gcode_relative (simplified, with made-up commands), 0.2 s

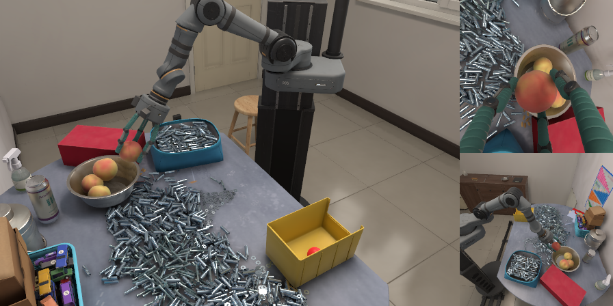R 487 -537 183, 41 -44 -80, 54 -59 60, 71. Base. Camera 1434 -92 866, -82 -9 -57, -12 99 1

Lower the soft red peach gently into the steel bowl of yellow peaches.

G91 G1 X0.0 Y0.0 Z0.0 A0.0 B0.0 C0.0 S69.7
M100 (base) 2.7 1.8 -3.2
